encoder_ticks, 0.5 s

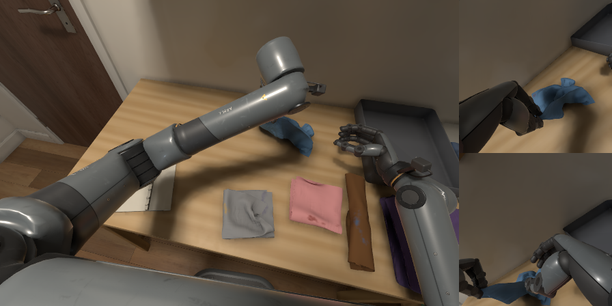R joints -20 29 4 128 63 -33 49, 522 -246 137, 42 87 -27, 90 -43 1, 30, tips 17 23 124, 26 70 125, 6 70 125, -15 70 121. L joints 50 14 -47 98 25 -98 56, 569 -59 147, -14 1 -99, -98 13 14, 0, tips 17 -37 124, 24 -50 125, 6 -48 125, -13 -48 121. Torso joints 597. Base. Head 8 55. Camera 122 10 580, 57 8 -82, 14 -99 0
1824,2377,2095,3502,2765,1676,2601,30,17,23,124,26,70,125,6,70,125,-15,70,121,2616,2211,1514,3161,2334,937,2687,0,17,-37,124,24,-50,125,6,-48,125,-13,-48,121,597,0,0,2048,2138,2674

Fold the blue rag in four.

1823,2377,2095,3502,2764,1676,2601,30,17,23,124,26,69,125,6,70,124,-15,71,121,2624,2220,1528,3193,2327,914,2690,0,19,-55,118,23,-41,121,6,-43,122,-12,-48,121,597,0,0,2048,2139,2674
